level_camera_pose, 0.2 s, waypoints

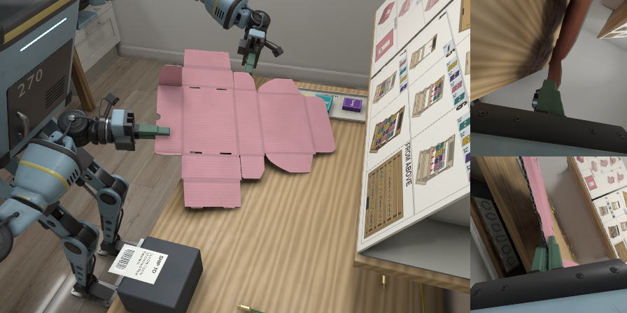R -191 595 722, 98 17 9, 19 -94 -27, 3. L 22 588 986, -16 24 -96, 19 -94 -27, 0. Base. Camera 682, -2 69 73, 100 3 0
R452649430598517509519406473003 L506647497484524404519406473000 B500500500

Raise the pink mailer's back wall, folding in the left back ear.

R452649430598517509519406473000 L505647495484524404519406473000
